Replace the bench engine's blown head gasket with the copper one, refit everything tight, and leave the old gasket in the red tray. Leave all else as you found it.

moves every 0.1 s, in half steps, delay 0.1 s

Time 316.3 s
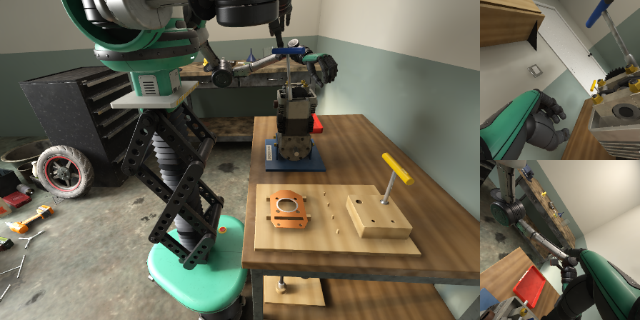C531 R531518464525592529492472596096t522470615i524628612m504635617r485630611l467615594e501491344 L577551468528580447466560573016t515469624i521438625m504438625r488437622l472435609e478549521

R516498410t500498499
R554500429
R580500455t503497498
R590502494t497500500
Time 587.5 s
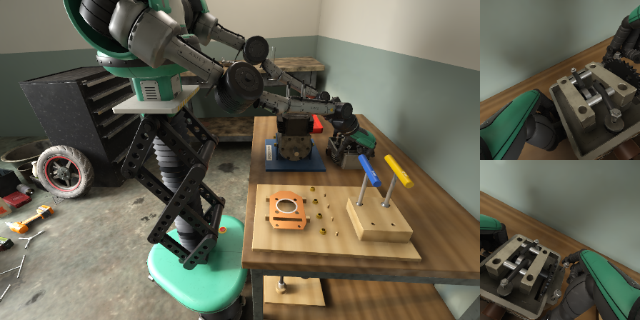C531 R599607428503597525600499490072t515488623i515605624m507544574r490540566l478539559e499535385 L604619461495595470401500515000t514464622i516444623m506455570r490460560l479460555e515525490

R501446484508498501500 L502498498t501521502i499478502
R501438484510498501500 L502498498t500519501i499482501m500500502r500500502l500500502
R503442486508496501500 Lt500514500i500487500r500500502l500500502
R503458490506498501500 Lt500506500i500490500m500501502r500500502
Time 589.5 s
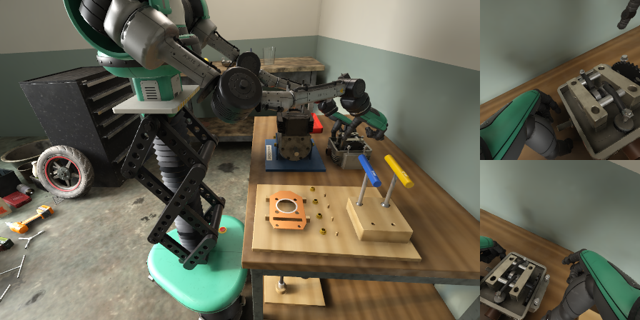C531 R599584421502595531600501492072t515488623i515605624m507544574r490540566l478539559e497535370 L605613466495595470401500515033t514487624i515420625m506456574r490460566l479461560e505539489

R491396469500494496500 L488430543e456546524
R484400473501488490500 L485418556e458540552
R469422487500476482500e476498436 L483410562e466528573
R456444498499466472500 L481412558e475514579
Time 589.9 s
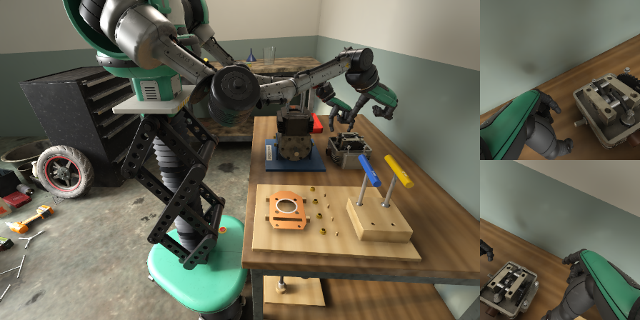C531 R596565416506595531600494500072t515488623i515605624m507544574r490540566l478539559e495533359 L602598475496595470401500515033t514487624i515420625m506456574r490460566l479461560e497547497

R448468507497458466500 L484426548e485504562
R447478509499456466500 L489448535e491500539
R447484511499456466500 L496472518e497498516
R449484511499456466500
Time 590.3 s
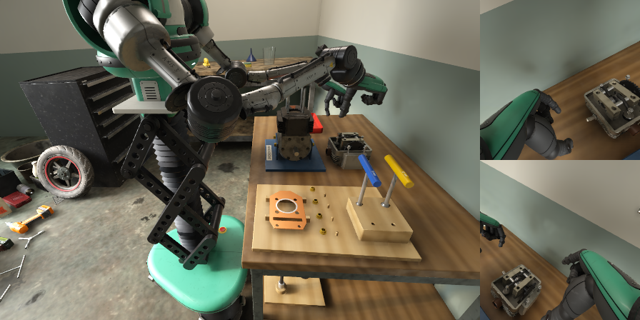C531 R586559418519592533592471528072t515488623i515605624m507544574r490540566l478539559e485536347 L600587483495595470401500515033t514487624i515420625m506456574r490460566l479461560e495548506

R449486513499456464500 L500498502
R449486511499456466500
R449486511499456466500
R451484510499458466500
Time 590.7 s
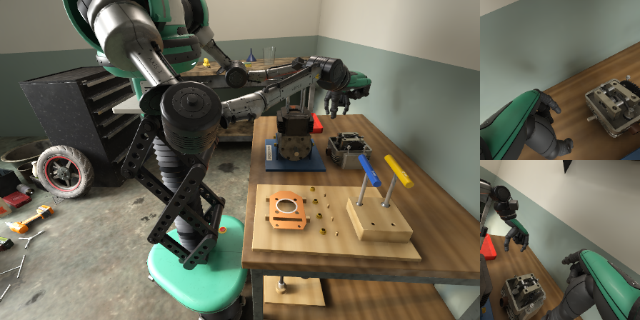C531 R576556420531587539570451553072t515488623i515605624m507544574r490540566l478539559e478534338 L600587483495595470401500515033t514487624i515420625m506456574r490460566l479461560e495548506

R455488510499462470500
R465488507500468474500
R478494504501480484500
hold
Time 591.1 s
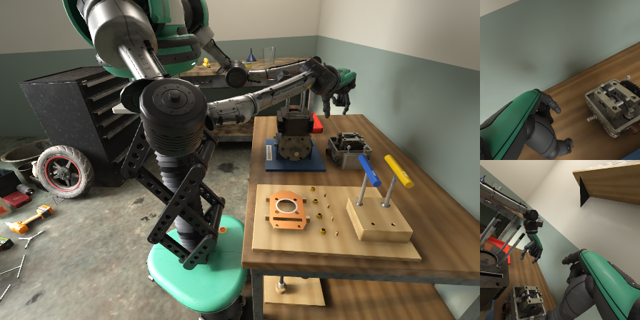C531 R570553421537581546548441565072t515488623i515605624m507544574r490540566l478539559e474532334 L600587483495595470401500515033t514487624i515420625m506456574r490460566l479461560e495548506

hold
hold
Lt500501501i501498501m500500501
R500498500 Lt500506501i502492501m499499511
Lt500515501i505486501m498487533
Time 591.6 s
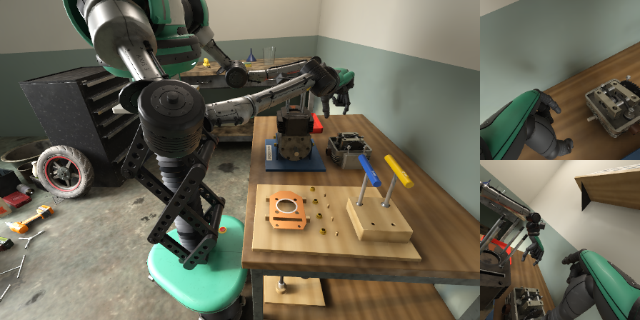C531 R569553422537580547547440565072t515488623i515605624m507544574r490540566l478539559e474533333 L600587483495595470401500515034t514487624i515419625m506456575r490460566l479461560e495548506

Lt501521499i506480499m499457546
Lt501518498i506486499m501443536
Li504490498m502460515
Lt500504499m502476502
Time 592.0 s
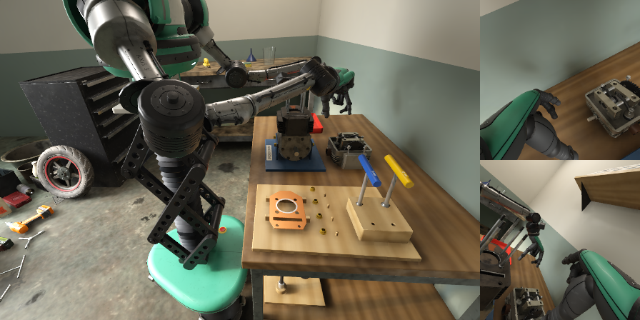C531 R569553422537580547547441565072t515488623i515605624m507544574r490540566l478539559e474533333 L600587483495595470401500515085t515508624i521399625m505418624r490460566l479461560e495548506

hold
hold
Rm500500501 Lm500498499
Ri502500500m499500512
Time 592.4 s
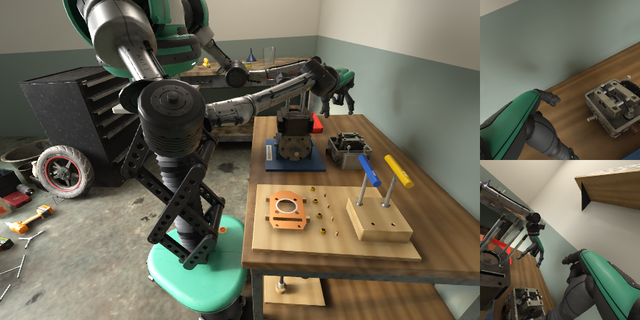C531 R569553422537580547547441565072t515488623i515605624m507544574r490540566l478539559e474533333 L600587483495595470401500515096t515512623i523395624m507394626r490460566l479461560e495548506

Ri505501500m498511533
Ri507501500m499541546
Ri506501500m501554536
Rm502548515
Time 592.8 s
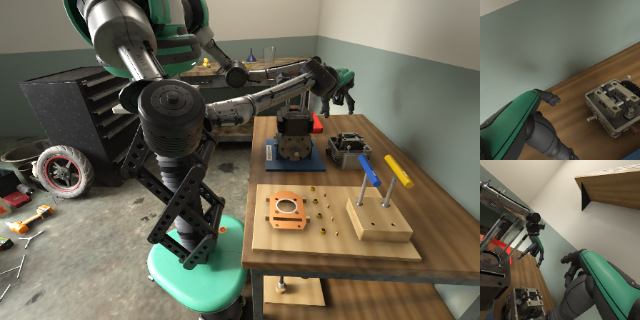C531 R569553422537580547547441565084t515488623i522606624m505569618r490540566l478539559e474533333 L600587483495595470401500515096t515512623i523395624m507393625r490460566l479461560e495548506

Rm501527502
hold
hold
Rt500502501i500498501m500499500 L498498502500498502500i500501500m500501500
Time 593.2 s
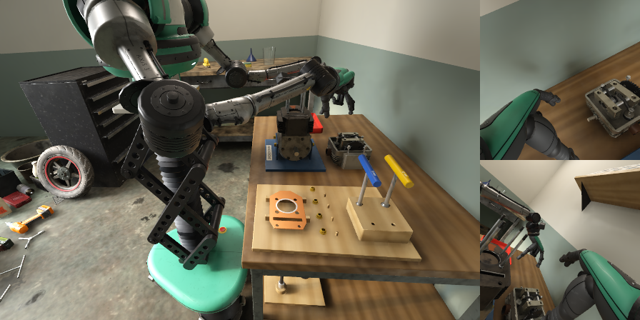C531 R569553422537580547547441565096t515488623i524606624m506606625r490540566l478539559e474533333 L600587483495595470401500515096t515512623i523395624m507393625r490460566l479461560e495548506

Rt500513502i500490501m500493500 L491488513503488510500t500494501i500510501m500507500
Rt500517502i500485501m500488500 L482478526504478520500t500489501i500515501m500512500
Rt500514501i500488500m500488500 L473472533505470528500t500489501i500514501m500513501
Rt500510500i500489500m500488500 L471470537505466530500t500488500i500512500m500513500
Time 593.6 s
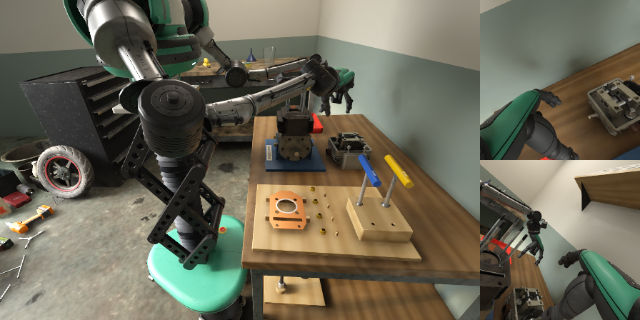C531 R569553422537580547547441565083t515499625i524595626m506599625r490540566l478539559e474533333 L598585485491595471401493508088t515506624i523405625m507401625r490460566l479461560e495548506

Rt500510499i500488500m500488500 L471468539507466532500t500488500i500511500m500512500
Rt500512500i500488500m500488500 L471468539507466532500t500488500i500511500m500512500
Rt500511500i500488500m500488500 L469470539507466534500t500488500i500512500m500512500
Rt500510500i500488500m500488500 L469472539507466534500t500489500i500512500m500512500
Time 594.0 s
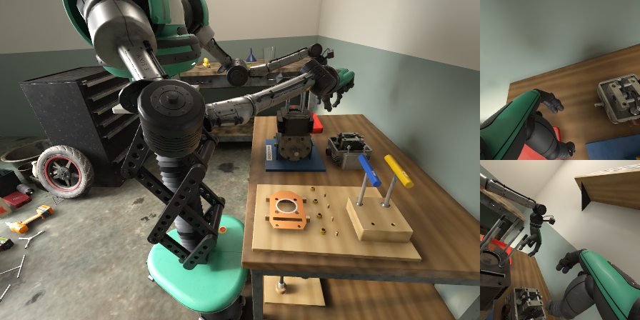C531 R569553422537580547547441565054t515513624i524580625m506583625r490540566l478539559e474533333 L591579493478593471405473484057t515491624i523420626m507417625r490460566l479461560e496546508

Rt500509500i500488500m500488500 L469470539505466534500t500490500i500513500m500512500
Rt500509500i500488500m500488500 L469470537505466532500t500490500i500511500m500512500
Rt500510500i500494500m500489500 L467472533501466532500t500490500i500506500m500511500
Rt500504500i500496500m500495500 L464476525499466530500t500489500i500504500m500506500
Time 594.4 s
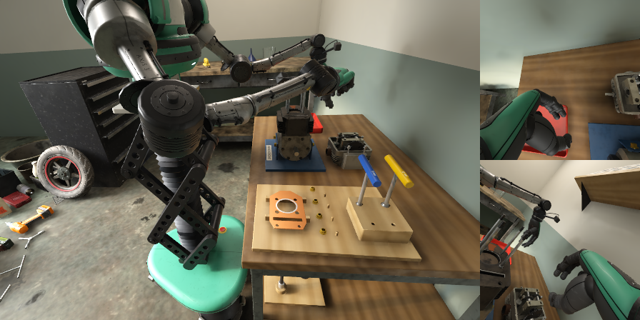C531 R569553422537580547547441565023t515526625i524563626m506566626r490540566l478539559e474533333 L584573501464587466422452459025t515476625i523437626m507434626r490460566l479461560e501541509

Rt500505500m500496500 L459482514491466529500t500496499i500504499m500503499
Rt500503499i500497499m500498499 L458488502484466526500t501484495i499510497m499509496r500500498l500500498
Rt501511497i499494498m500494498r500500498l500500498 L457494490478466522500t500499500i500500499m500501500r499500500l501500500e484506528
Rt500501500i500499500m501500500r499500500l501500500 L454500482476466518500t501491498i500502499m500503499r500500499l500500499e471506559
